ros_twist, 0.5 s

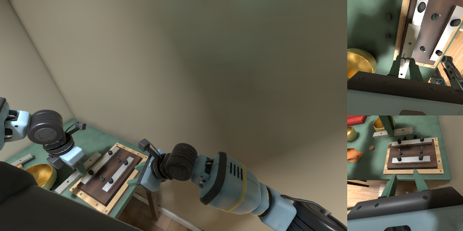R 322 228 960, -6 74 -67, 100 7 -1, 44. L 281 429 952, -1 -1 -100, -13 -99 1, 23. Base. Camera 126 27 1428, 73 24 -64, 32 -95 0

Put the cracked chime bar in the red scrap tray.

right_twist: {linear: {x: 0.000, y: 0.000, z: 0.000}, angular: {x: 0.00, y: 0.00, z: 0.00}}
right_gripper: {position: 0.044}
left_twist: {linear: {x: -0.142, y: 0.151, z: -0.001}, angular: {x: 0.00, y: 0.00, z: 0.00}}
left_gripper: {position: 0.000}
cmd_vel: {linear: {x: 0.000, y: 0.000}, angular: {z: 0.000}}
